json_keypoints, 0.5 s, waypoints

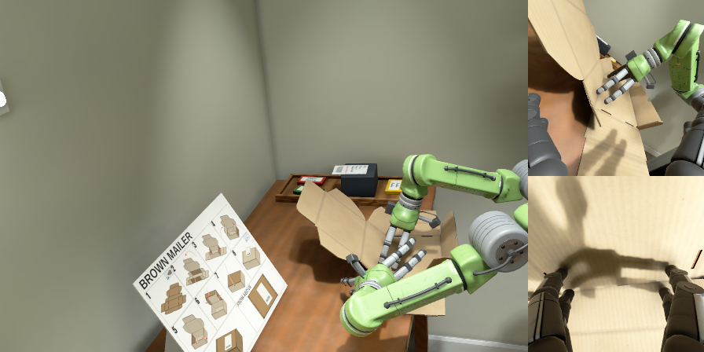R 595 -15 794, 31 -1 -95, 4 100 0, 126, tips 18 -77 146, 18 77 145, -18 74 147, -18 -74 147. L 592 177 861, -1 -99 -15, -82 -8 57, 126, tips 19 101 127, 18 -102 129, -18 -101 129, -18 103 129. Base. Camera 374 1415 1638, 34 -86 -38, -94 -32 -12
{"right": {"points": [557.3, -13.7, 908.5, 591.8, -88.5, 794.7, 597.5, 57.5, 794.3], "thumb": [17.6, -76.5, 145.5], "index": [18.4, 77.4, 145.2], "middle": [-18.4, 74.0, 146.5], "ring": [-18.4, -73.7, 146.7]}, "left": {"points": [592.2, 295.4, 879.2, 531.9, 170.7, 902.8, 651.2, 182.8, 819.3], "thumb": [18.6, 100.5, 127.3], "index": [18.4, -102.1, 128.7], "middle": [-18.4, -101.3, 129.3], "ring": [-18.4, 102.8, 128.6]}, "base": [0.0, 0.0, 0.000]}

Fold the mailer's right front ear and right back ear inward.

{"right": {"points": [563.5, -4.4, 899.8, 593.2, -77.2, 785.9, 608.1, 59.8, 785.6], "thumb": [19.7, -62.4, 150.5], "index": [18.4, 63.2, 150.1], "middle": [-18.4, 74.1, 146.5], "ring": [-18.4, -73.9, 145.8]}, "left": {"points": [598.5, 293.8, 883.7, 541.9, 168.5, 912.5, 653.9, 181.7, 819.6], "thumb": [18.7, 101.4, 126.5], "index": [18.4, -102.0, 128.8], "middle": [-18.4, -102.7, 128.9], "ring": [-18.4, 101.9, 128.6]}}
